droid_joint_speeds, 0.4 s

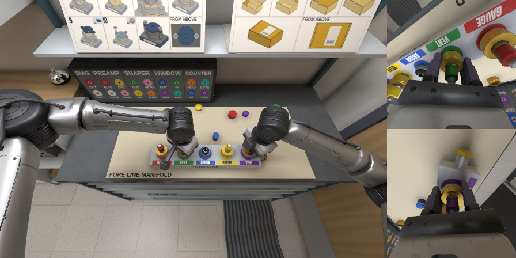R joints 65 48 -71 116 75 -97 130, 459 -216 78, 0 0 -100, -92 -40 0, 42. L joints 95 21 -108 107 90 -73 -133, 456 37 79, 0 0 -100, 62 78 0, 43. Torso joints 287. Base. Head 0 59. Camera 228 0 602, 52 0 -85, 0 -100 0

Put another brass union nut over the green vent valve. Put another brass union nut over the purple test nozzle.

[-0.06, 0.00, 0.06, 0.03, -0.04, -0.04, 1.01, 0.39, 0.00, 0.00, -0.01, 0.00, -0.01, 0.01, -1.01, 0.38, 0.005, 0.000, 0.000, 0.000, 0.00, 0.00]
